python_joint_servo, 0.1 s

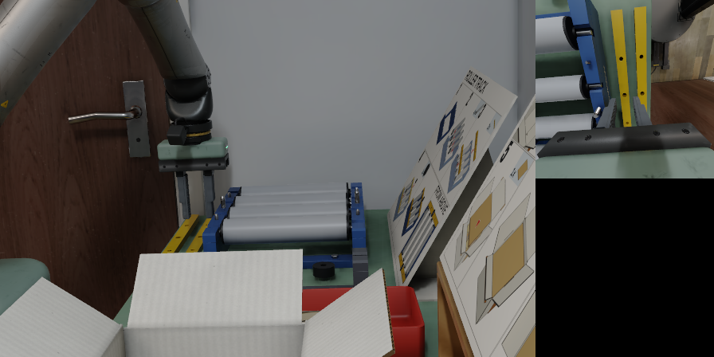R joints -6 39 57 113 -42 53 -3, 337 359 57, 0 0 -100, -100 2 0, 29. Torso joints 463. Camera 575 -984 400, -9 97 -21, 100 7 -6
arm.servo_j([-0.112, 0.673, 1.002, 1.966, -0.729, 0.917, -0.057])
arm.gripper.move(0.029)
torso.move(0.463)

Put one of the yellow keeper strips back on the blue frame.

arm.servo_j([-0.119, 0.681, 0.992, 1.968, -0.737, 0.905, -0.051])
